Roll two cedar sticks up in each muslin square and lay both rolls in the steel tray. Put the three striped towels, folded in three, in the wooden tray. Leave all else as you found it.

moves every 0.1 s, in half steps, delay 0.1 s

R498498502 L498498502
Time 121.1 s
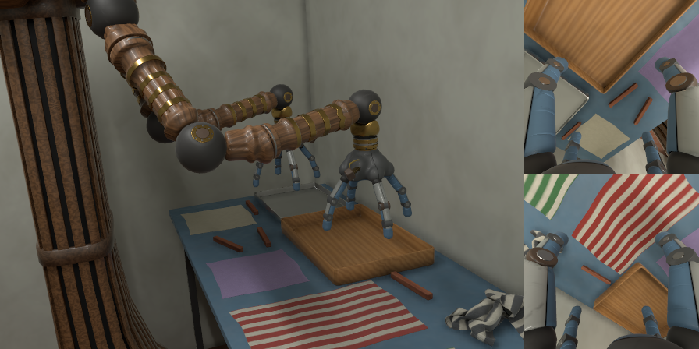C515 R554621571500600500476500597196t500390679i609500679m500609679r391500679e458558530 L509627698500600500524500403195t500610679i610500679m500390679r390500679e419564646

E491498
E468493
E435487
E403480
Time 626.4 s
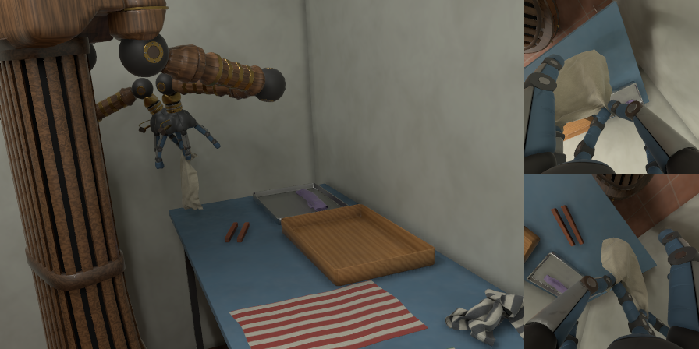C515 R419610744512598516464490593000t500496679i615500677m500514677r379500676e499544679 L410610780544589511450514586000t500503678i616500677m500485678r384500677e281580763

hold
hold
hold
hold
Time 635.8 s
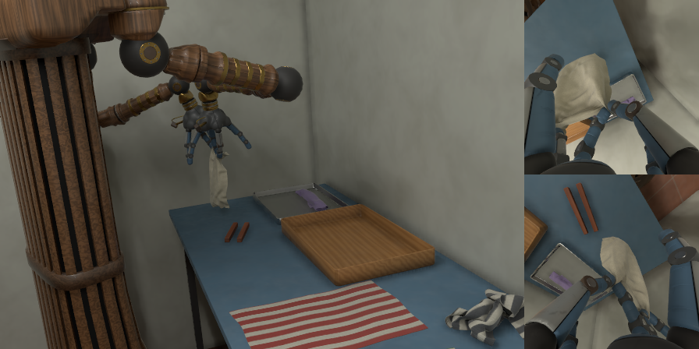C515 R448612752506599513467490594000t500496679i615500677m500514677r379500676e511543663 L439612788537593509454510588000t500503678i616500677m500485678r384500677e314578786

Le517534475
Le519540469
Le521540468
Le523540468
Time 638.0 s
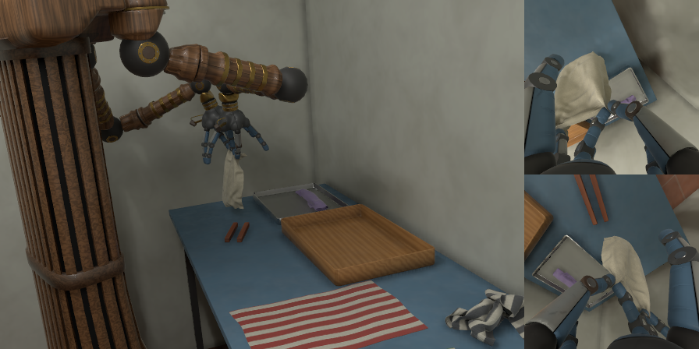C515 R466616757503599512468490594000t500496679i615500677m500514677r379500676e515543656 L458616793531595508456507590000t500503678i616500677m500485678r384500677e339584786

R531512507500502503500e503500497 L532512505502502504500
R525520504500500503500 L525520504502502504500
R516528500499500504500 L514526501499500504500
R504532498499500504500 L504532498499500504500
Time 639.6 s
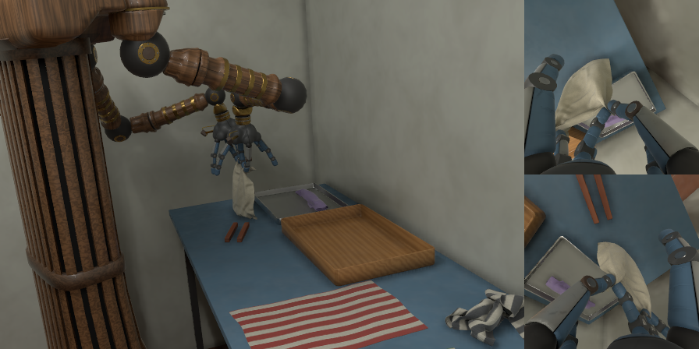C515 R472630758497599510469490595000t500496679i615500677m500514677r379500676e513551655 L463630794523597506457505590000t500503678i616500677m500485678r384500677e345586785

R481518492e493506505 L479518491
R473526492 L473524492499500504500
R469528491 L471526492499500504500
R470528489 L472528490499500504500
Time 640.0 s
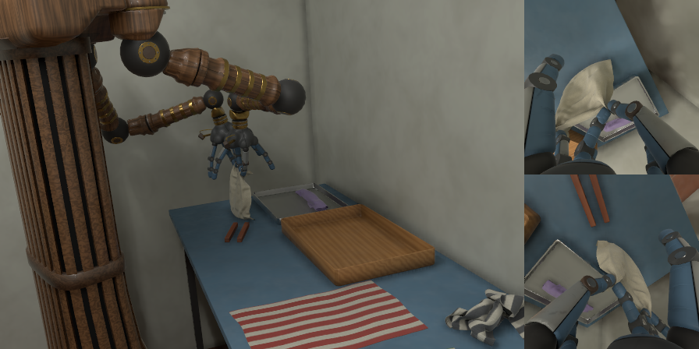C515 R467635757497599510469490595000t500496679i615500677m500514677r379500676e511553655 L458635793521598505457504590000t500503678i616500677m500485678r384500677e340588782

R473528489 L472528490499500504500
R470528489 L472528490499500504500
R470528489 L472526490499500504500
R470526489 L470526489499500507500
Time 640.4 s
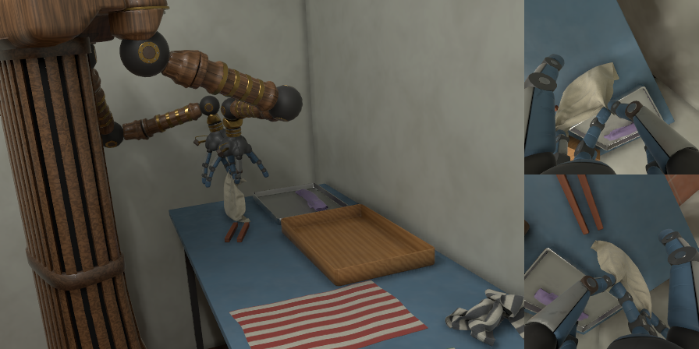C515 R460642755497599510469490595000t500496679i615500677m500514677r379500676e508558656 L452642791518598505457504590000t500503678i616500677m500485678r384500677e336591779

R469526491e489512507 L469526491
R469526491 L470526489499500504500
R469524491 L469526491498500506500
R469524488 L469524491
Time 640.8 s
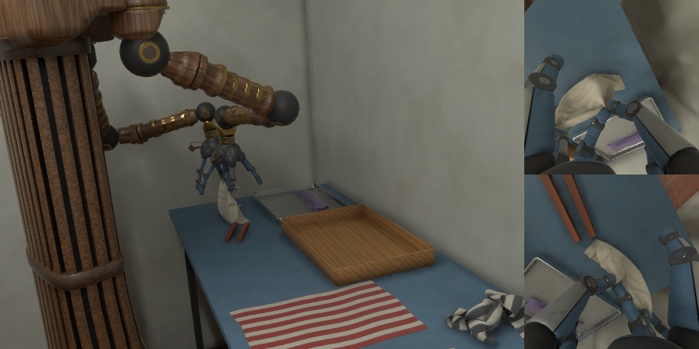C515 R454648754497599510469490595000t500496679i615500677m500514677r379500676e506561657 L445648790514599504457503590000t500503678i616500677m500485678r384500677e331593776

R469524488 L469522491499500504500
R466524488 L468522489501500506500
R466522491 L468522489501500506500
R466522491 L468522489499500504500
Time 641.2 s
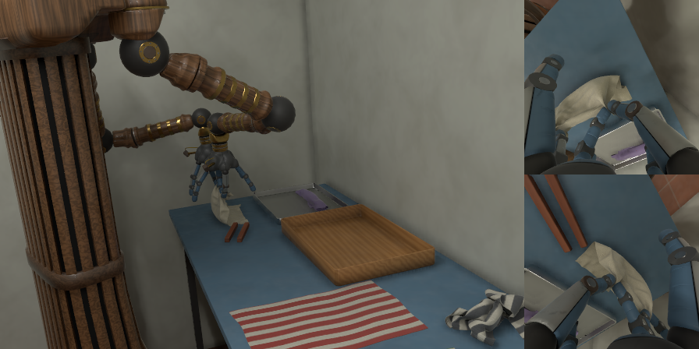C515 R446654752497599510469490595000t500496679i615500677m500514677r379500676e502566658 L437654788511599504456502590000t500503678i616500677m500485678r384500677e326595773

R466522488e487512510 L466522488498500506500
R466520488 L465520490
R468520489 L466520491499500504500
R465520490 L466520491499500504500
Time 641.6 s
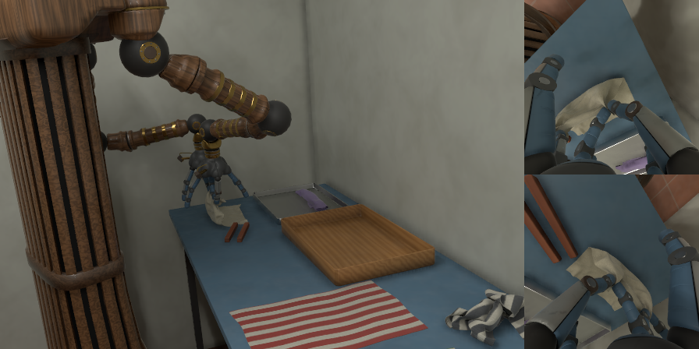C515 R438660750497599510469490595000t500496679i615500677m500514677r379500676e499569659 L429660786508600502456501590000t500503678i616500677m500485678r384500677e320596771

R465520490 L465520490499500504500
R466520488 L465520490498500506500
R466520488 L466518488498500506500
R463520488 L466516488499500504500
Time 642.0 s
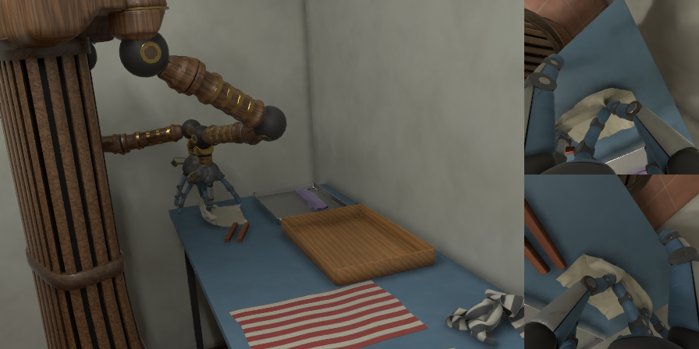C515 R431664748497599510469490595000t500496679i615500677m500514677r379500676e495573661 L422664784505600501456501590000t500503678i616500677m500485678r384500677e315596768

R463516488e483510512 L465516490500500503500
R463514488e484508513 L463516488499500504500
R463516488 L462516487
R462516487 L463514488
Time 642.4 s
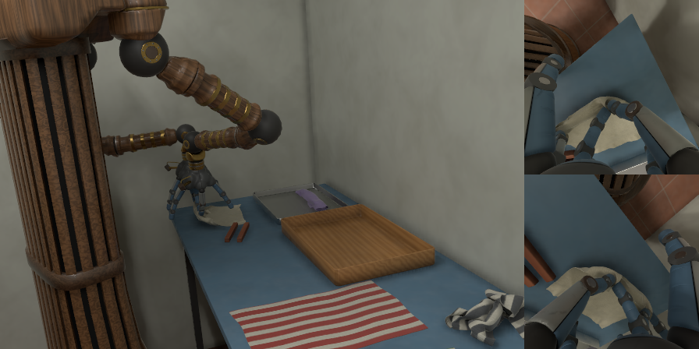C515 R423668746497599510469490595000t500496679i615500677m500514677r379500676e491576663 L414668782502600501456500590000t500503678i616500677m500485678r384500677e308595766

R462514487 L463512488500500503500
R463512488 L463512488499500504500
R469510491 L469510491
R478506492 L478506492
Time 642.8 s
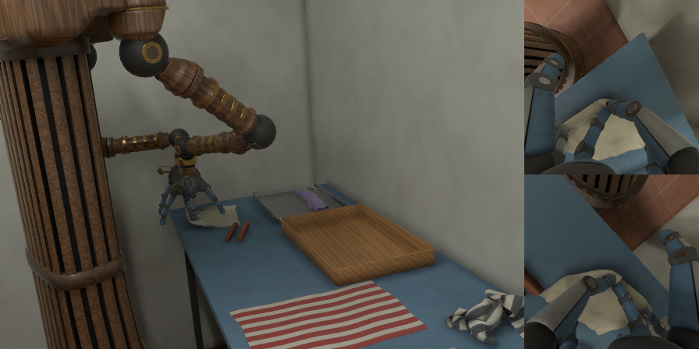C515 R414672744497599510469490595000t500496679i615500677m500514677r379500676e487579664 L406671780500600501456500590000t500503678i616500677m500485678r384500677e302594764

R489502494 L488504496
L497500497
hold
hold
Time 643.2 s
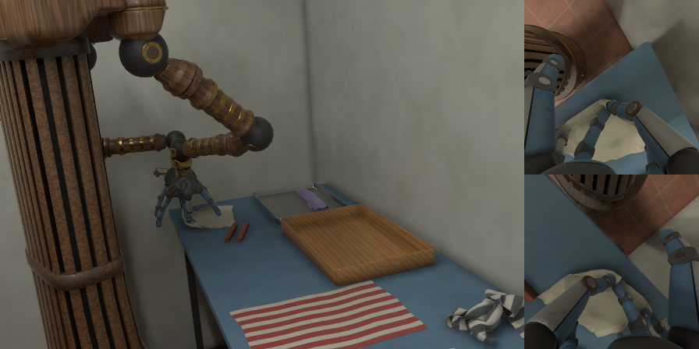C515 R412672744497599510469490595000t500496679i615500677m500514677r379500676e486580664 L403672780500600500456500590000t500503678i616500677m500485678r384500677e301594764

hold
hold
hold
hold
hold
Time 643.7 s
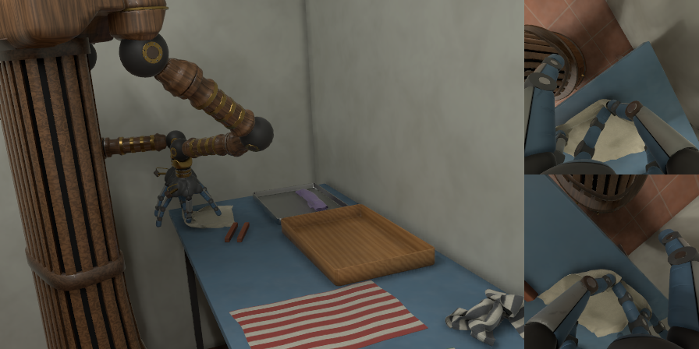C515 R412672744497599510469490595000t500496679i615500677m500514677r379500676e486580664 L403672780500600500456500590000t500503678i616500677m500485678r384500677e301594764

hold
hold
hold
hold
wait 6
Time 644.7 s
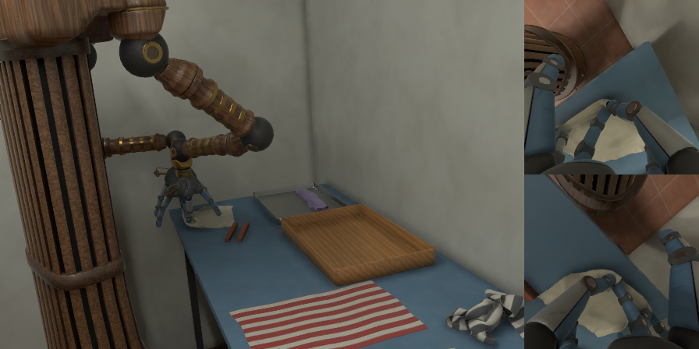C515 R412672744497599510469490595000t500496679i615500677m500514677r379500676e486580664 L403672780500600500456500590000t500503678i616500677m500485678r384500677e301594764

hold
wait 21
R497506497 L497504497
R495512496 L495510496
L497508497
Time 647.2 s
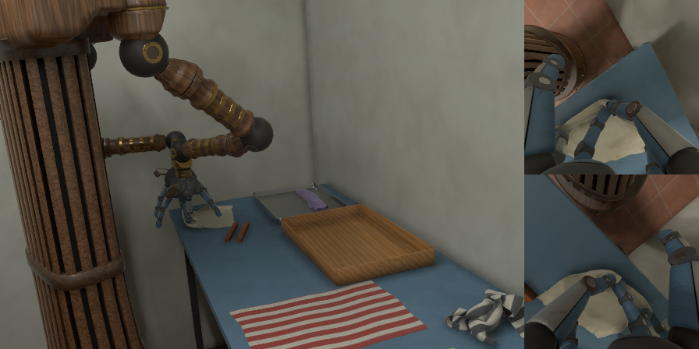C515 R412674743497599510469490595000t500496679i615500677m500514677r379500676e486581664 L403674780500600500456500590000t500504678i616500677m500485678r384500677e300594763

hold
hold
R500500497
hold
hold
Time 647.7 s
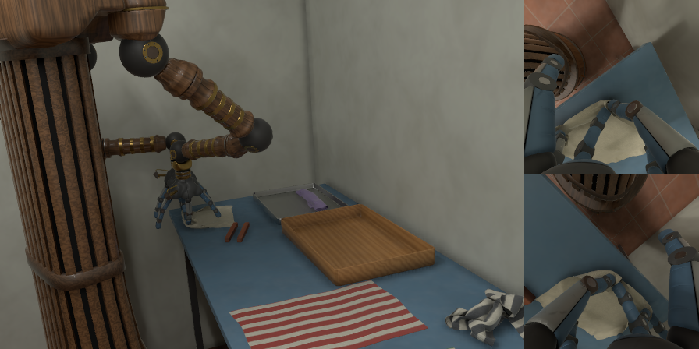C515 R412674743497599510469490595000t500496679i615500677m500514677r379500676e486581664 L403674780500600500456500590000t500504678i616500677m500485678r384500677e300594763

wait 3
Rt500509494i505500498m500488494r496500498 Lt500492494i504500498m500513492r496500498
Rt500498498i515500492m500496498r487500492 Lt500503498i517500491m500506497r483500491
Rt500489499i525500485m500503501r482500488 Lt500515502i524500485m500498500r483500490
Rt500486500m500506502r485500490 Lt500514501i521500486m500495502r481500487
Ri514500490m500507503r488500491 Lt500511501i514500489r484500488
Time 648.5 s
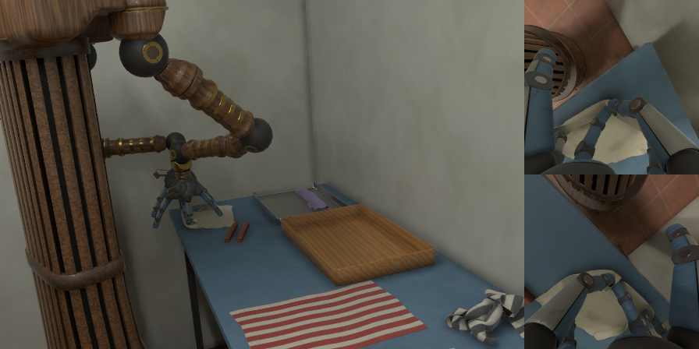C515 R412674743497599510469490595006t500489678i634500667m500514677r365500667e486581664 L403674780500600500456500590008t500513679i635500666m500486677r369500669e300594763

Rt500495501i509500493m500504502r492500493 Lt500503500i508500493
Lr494500495
Rr495500496
Rt500501500
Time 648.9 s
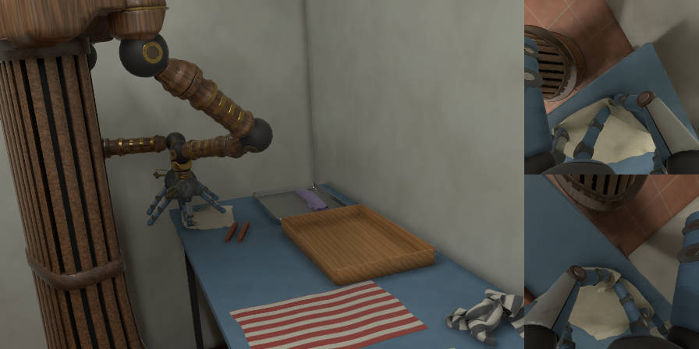C515 R412674743497599510469490595019t500481679i646500657m500519679r358500661e486581664 L403674780500600500456500590018t500519679i645500658m500481679r355500658e300594763

Rr497500497
hold
hold
hold
R501480496e508488506 L498480499
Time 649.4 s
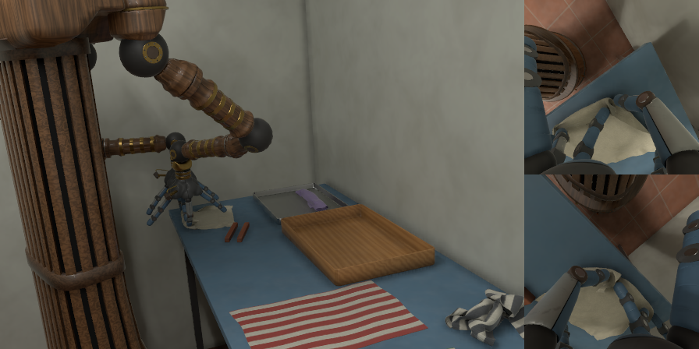C515 R412674743497599510469490595018t500481679i646500657m500519679r354500657e486581664 L403674780500600500456500590018t500519679i646500657m500481679r354500658e300594763

R502460494e513480506 L500460500
R507440485e522478498 L506444499500498500500
R514432473498502499500e530476491 L511436499500496500500e513486526
R526442454496502499500e536480478 L517452498500490500500e518484532
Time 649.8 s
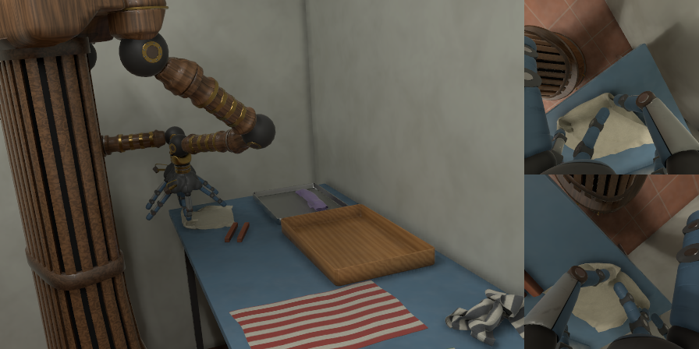C515 R413664741497599510470489595018t500482679i646500657m500519679r354500657e491576663 L404665780500600500455500589018t500519679i646500657m500481679r354500658e300591766

R536458442493504499500e540484466 L520472498500484500500e521492525
R541468433493504499500e539486457 L522480498500484500500
R542468431493504497500e538484456 L522482498500484500500
R542470431491504498500e538482456 L524486496500482500500
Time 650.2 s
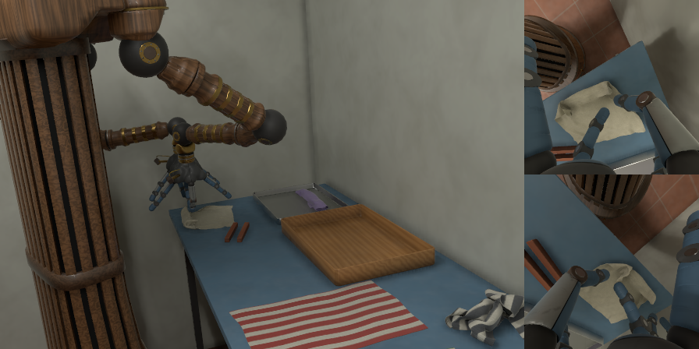C515 R421655728498600507472493596018t500482679i646500657m500519679r354500657e500573653 L408658780500600500445500584018t500519679i646500657m500481679r354500658e305591769

R542472431491504498500e538482453 L525488494500484500500
R542472431491504498500e536480452 L525490497500484500500
R545472431493504497500e536478449 L527492496500482500500
R548478431e536476439 L524492496502482501500
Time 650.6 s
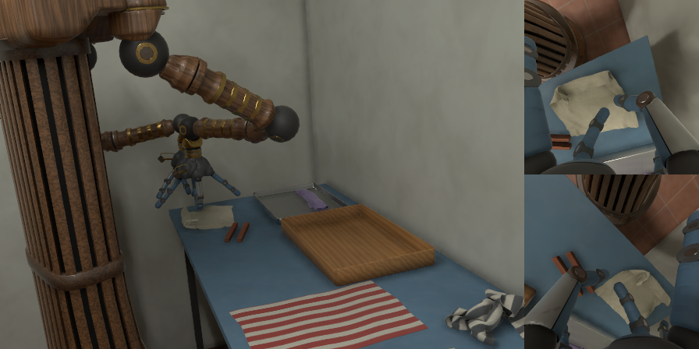C515 R431648714499600502475498597018t500482679i646500657m500519679r354500657e509568641 L414656780500600500435500576018t500519679i646500657m500481679r354500658e312595768

R549482432e537474432 L522494495502482501500
R549482432e536472426 L522496492501482498500
R551482433e533470424 L522496492501482498500
R549484432e530468421 L521496493500482500500
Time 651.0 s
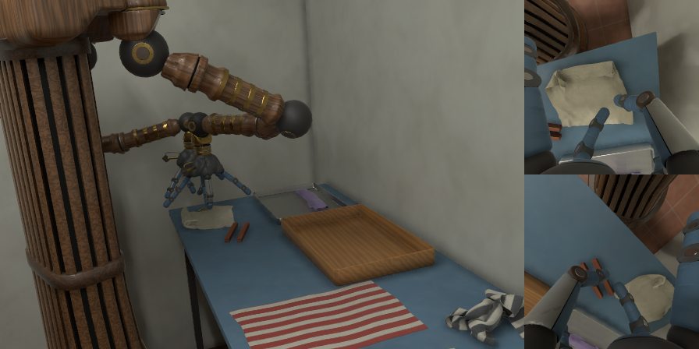C515 R442644699500600501475499597018t500482679i646500657m500519679r354500657e517562624 L419655779500600500424500565018t500519679i646500657m500481679r354500658e317599766

R549484432e528462420 L521498493500482500500
R551482433 L522500492500482500500
R551482433 L523498493503482500500
R551484433 L522498492503482500500
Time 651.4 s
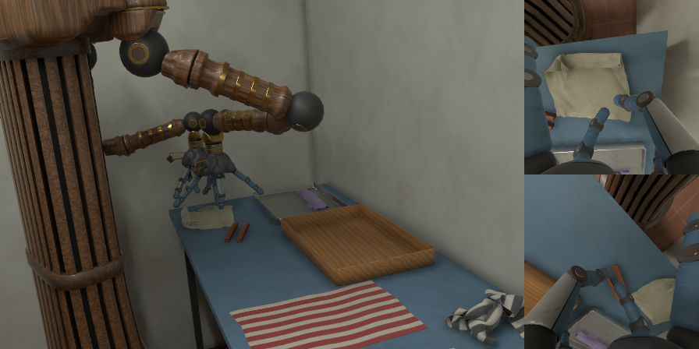C515 R455640682500600501476499597018t500482679i646500657m500519679r354500657e522553604 L425655778500600500415500552018t500519679i646500657m500481679r354500658e323602763

R551484433 L520498491500482500500e524500509
R551486436 L519498492500482500500e521492519
R553490437 L518500494501484498500e520494513
R554492439 L518500494501484498500
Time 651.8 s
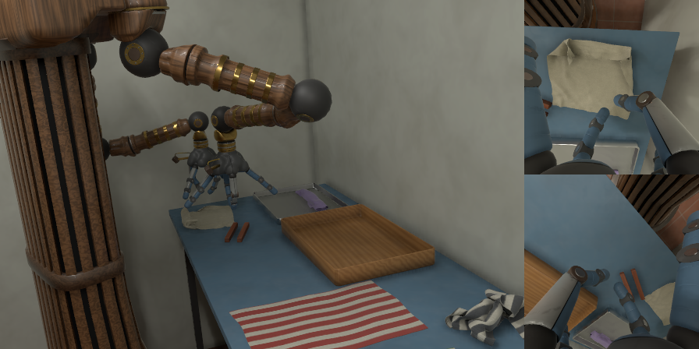C515 R465637670500600501475499597018t500482679i646500657m500519679r354500657e523543584 L429655776499600500409499541018t500519679i646500657m500481679r354500658e328601765

R554494439m500499500 L516498493500484500500
R557494438 L516498493500484500500
R557494438 L515500494500484500500
R556494440e481444428 L515500494501484498500
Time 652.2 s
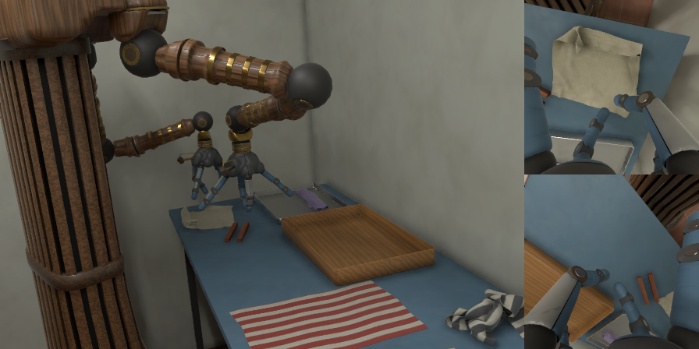C515 R480636654500600500475500597018t500482679i646500657m500519679r354500657e520531564 L434655775499600500404499528018t500519679i646500657m500481679r354500658e332604763

R553494443e480444438 L513498493501484498500
R543494453 L512498494500488500500
R529496467 L508500496500492500500
R514498483
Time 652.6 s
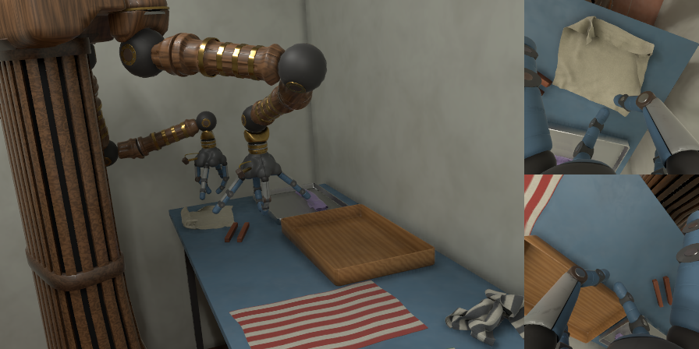C515 R490635643500600500476500597017t500482679i646500657m500518679r354500657e515521552 L437655774499600500402499518018t500519679i646500657m500481679r354500658e336605761

hold
L497498500
hold
hold
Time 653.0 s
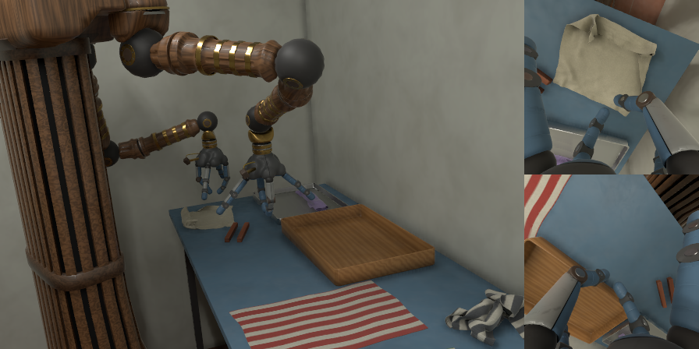C515 R490635643500600500476500597017t500482679i646500657m500518679r354500657e515521552 L437655774499600500402499518018t500519679i646500657m500481679r354500658e336605761

R497498500
R496498502 L496500502
L497500503
R496498502
hold
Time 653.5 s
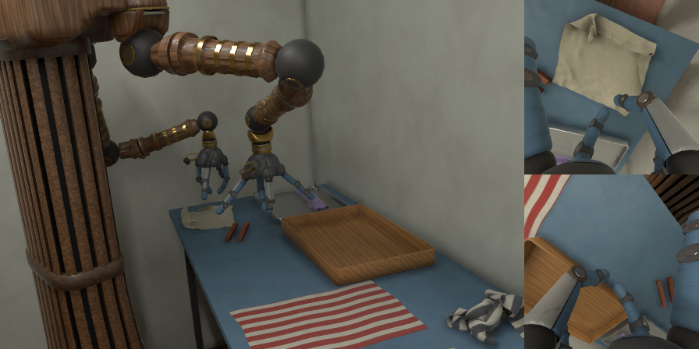C515 R490635643500600500476500597017t500482679i646500657m500518679r354500657e515521552 L437655774499600500402499518018t500519679i646500657m500481679r354500658e336605761

hold
hold
L502500488t500505500m500494500
L507502472500498500500t500511500m500489500
L515502456t500515500m500484500
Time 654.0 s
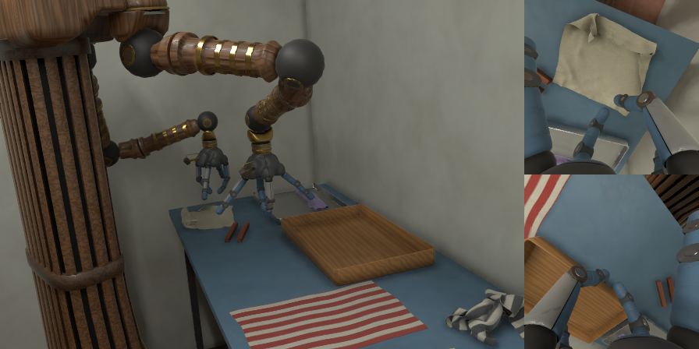C515 R490635643500600500476500597017t500482679i646500657m500518679r354500657e515521552 L438655772499600500402499518024t500522679i646500657m500479679r354500658e337606760

L520504447t500517500m500482500
L521504442t500517500m500482500
L522504441t500514500m500485500
L522504441t500508500
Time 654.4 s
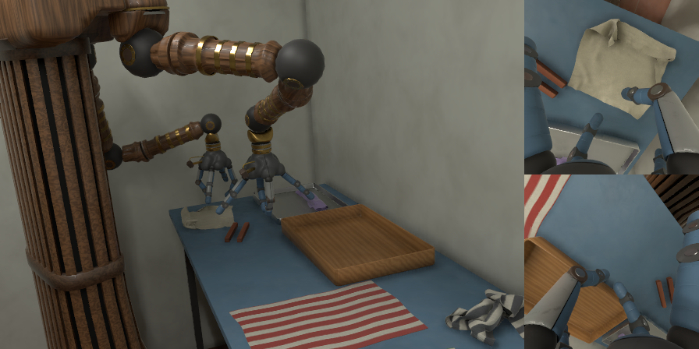C515 R490635643500600500476500597017t500482679i646500657m500518679r354500657e515521552 L443656761499600500401499517066t500543679i646500657m500458679r354500658e342608756

L521504442
L521504442
L521506442
L519508444
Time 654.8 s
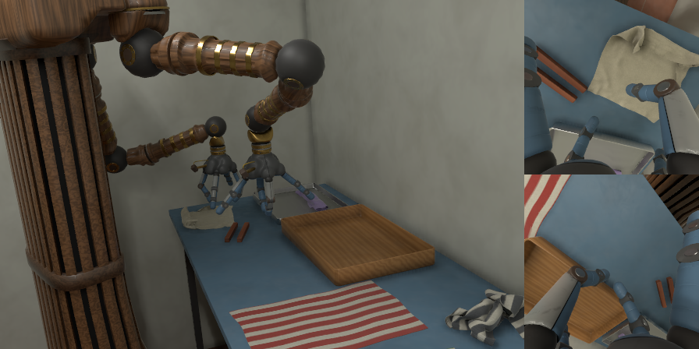C515 R490635643500600500476500597017t500482679i646500657m500518679r354500657e515521552 L449657746499600501401499517078t500549679i646500657m500451679r354500658e348611751

L519512444500498497500
L519514444e522506482
L519516444
L519518444
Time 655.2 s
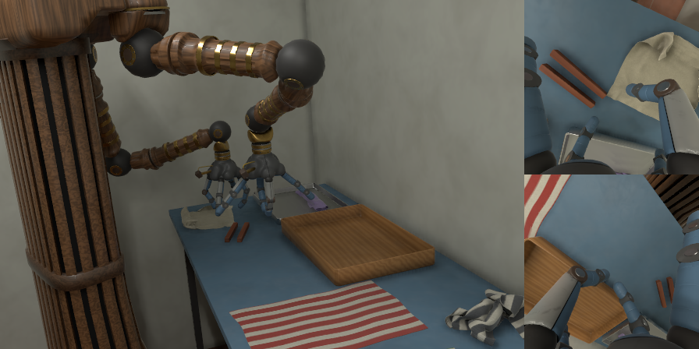C515 R490635643500600500476500597017t500482679i646500657m500518679r354500657e515521552 L453660734500600501401500516078t500549679i646500657m500451679r354500658e353612746

L518520445
L518518445
L517518447
L514516457
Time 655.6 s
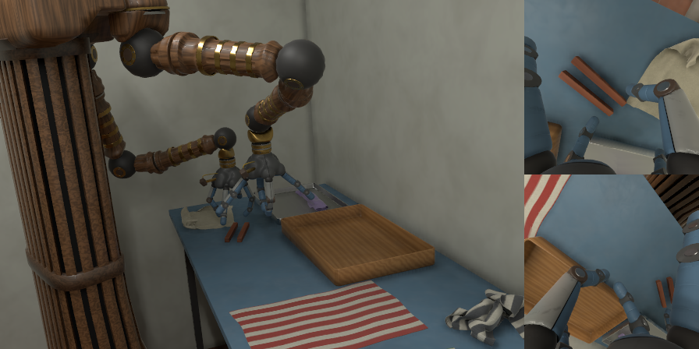C515 R490635643500600500476500597017t500482679i646500657m500518679r354500657e515521552 L459665720499600501401499516078t500549679i646500657m500451679r354500658e358614741

L509510469
L503504484
hold
hold
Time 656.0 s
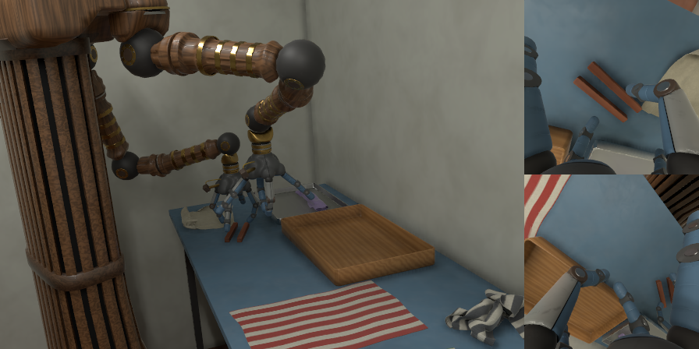C515 R490635643500600500476500597017t500482679i646500657m500518679r354500657e515521552 L460667716500600501401500516078t500549679i646500657m500451679r354500658e360614739

hold
hold
L498512499
L497526500
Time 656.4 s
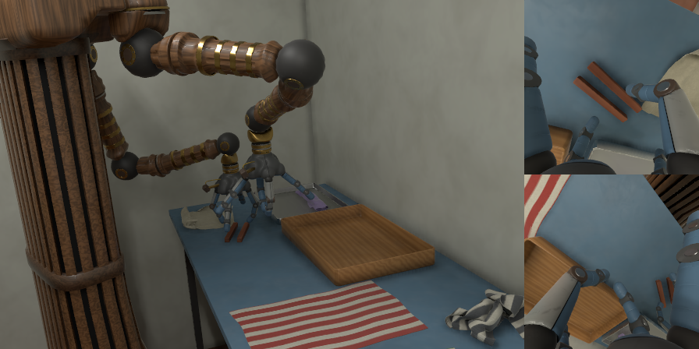C515 R490635643500600500476500597017t500482679i646500657m500518679r354500657e515521552 L460667716500600500401500516078t500549679i646500657m500451679r354500658e360614739

L497530500
L497530500500498500500
L497530500
L497528500
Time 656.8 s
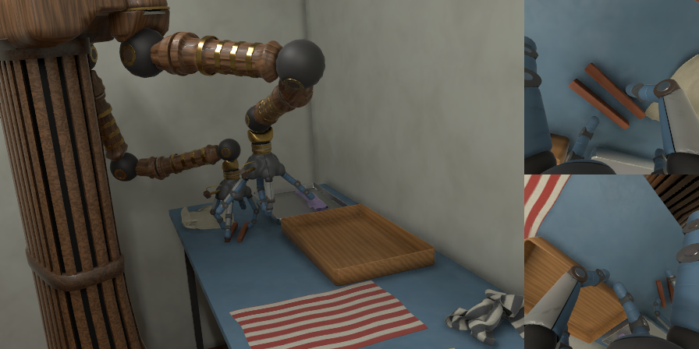C515 R490635643500600500476500597017t500482679i646500657m500518679r354500657e515521552 L460675716500600500401500515078t500549679i646500657m500451679r354500658e359615737

L497516500
hold
hold
Lt500497500m500502500
Lt500491500m500508500
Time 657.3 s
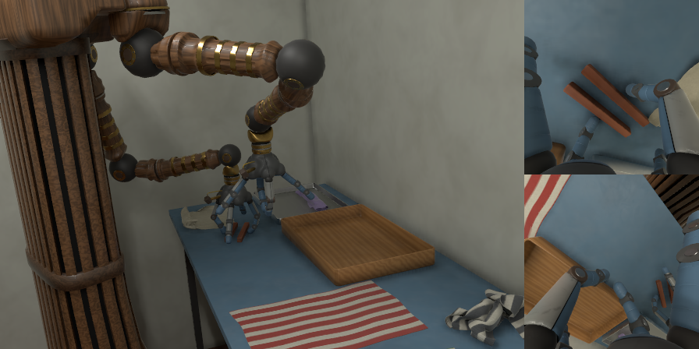C515 R490635643500600500476500597017t500482679i646500657m500518679r354500657e515521552 L460678716500600500401500515077t500548679i646500657m500451678r354500658e358615737

Lt500488500m500511500
Lt500488500m500511500
Lt500488500m500512500
Lt500488500m500512500
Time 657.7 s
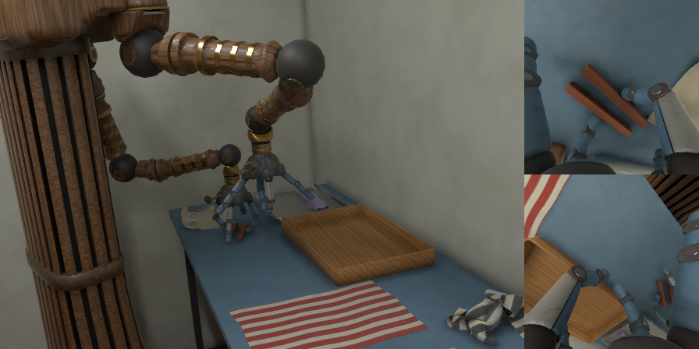C515 R490635643500600500476500597017t500482679i646500657m500518679r354500657e515521552 L460678716500600501401500515049t500533679i646500657m500464679r354500658e358615737

Lt500489500m500512500
Lt500494500m500505500
Lt500499500m500502500
Lt500496497i499500501m500505497r501500501
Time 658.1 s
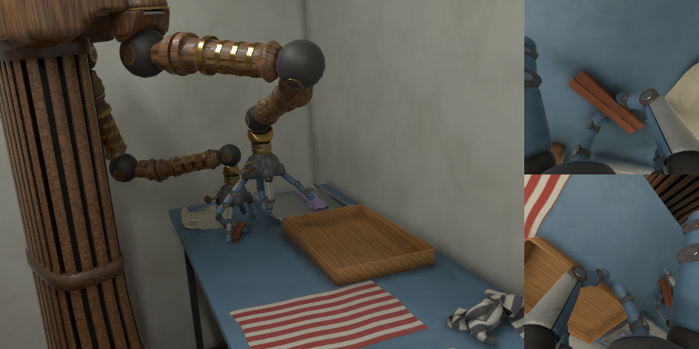C515 R490635643500600500476500597017t500482679i646500657m500518679r354500657e515521552 L460677716500600501401500515033t500525680i646500657m500472680r354500658e358615737

Lt500493496i495500504m500510495r506500505
Lt500491496i492500506m500513494r508500506
Lt500492496i492500506r508500506
Li492500506r508500506
Li492500505r508500505
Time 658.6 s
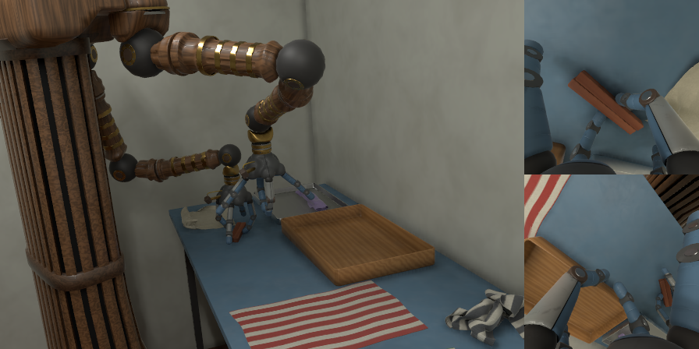C515 R490635643500600500476500597017t500482679i646500657m500518679r354500657e515521552 L460678716500600501401500515031t500523679i638500663m500473679r363500664e358615737

Li492500505r508500505
Li492500505r508500505
Li494500504r508500505
Li494500504r508500504
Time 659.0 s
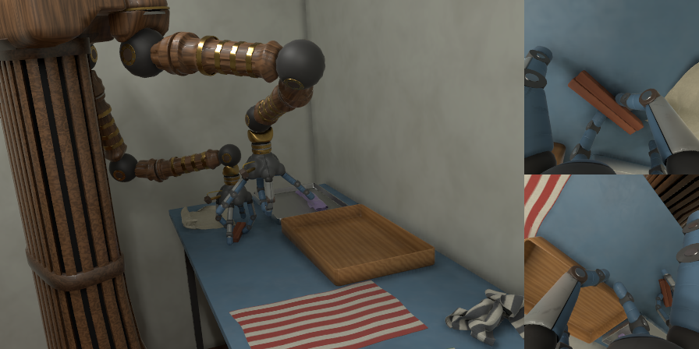C515 R490635643500600500476500597017t500482679i646500657m500518679r354500657e515521552 L460678716500600501401500515031t500523679i628500670m500473679r373500671e358615737

Li494500504r508500504
Li493500504r507500503
Li493500504r505500503
Li494500503
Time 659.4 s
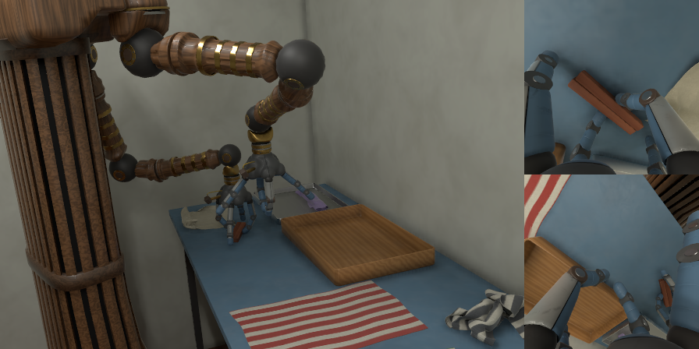C515 R490635643500600500476500597017t500482679i646500657m500518679r354500657e515521552 L460678716500600501401500515031t500523679i621500675m500473679r382500675e358615737

Lr502500501
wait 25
Lm500513494
hold
hold
hold
hold
hold
hold
hold
hold
hold
hold
hold
hold
hold
Lt500493497
hold
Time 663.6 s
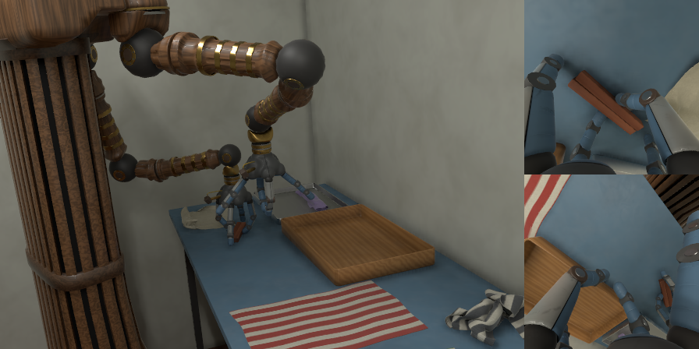C515 R490635643500600500476500597017t500482679i646500657m500518679r354500657e515521552 L460678716500600501401500515031t500524679i616500677m500473679r385500677e358615737

hold
Lt500492496
Lm500512494
hold
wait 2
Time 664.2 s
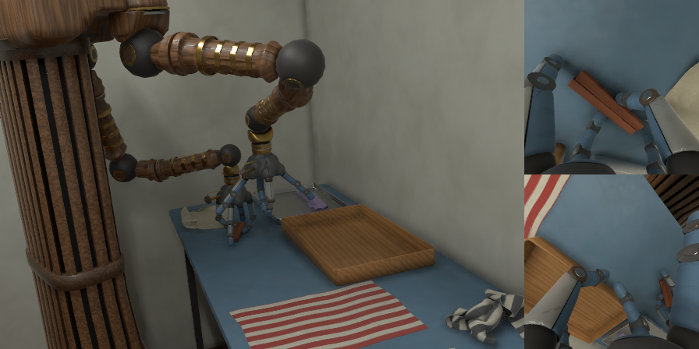C515 R490635643500600500476500597017t500482679i646500657m500518679r354500657e515521552 L460678716500600501401500515031t500524679i616500677m500473678r385500677e358615737

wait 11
L497488500
L496474502e507494513
L495462506
L490458512500498500500
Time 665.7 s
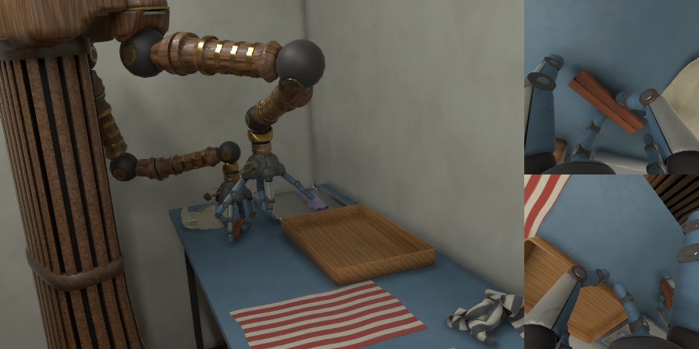C515 R490635643500600500476500597017t500482679i646500657m500518679r354500657e515521552 L460672717500600501401500515031t500524679i616500677m500473678r385500677e359615739

L480468525500496500500
L472482539500494500500
L469488545499492502500
L469492545499490502500
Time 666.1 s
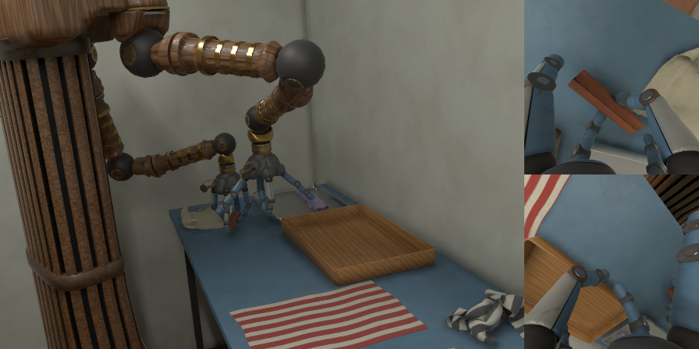C515 R490635643500600500476500597017t500482679i646500657m500518679r354500657e515521552 L455667724500600500401500511031t500524679i616500677m500473678r385500677e353615740

L469492545500490500500
L469492545500492500500
L469492545502492501500
L471494546502492501500
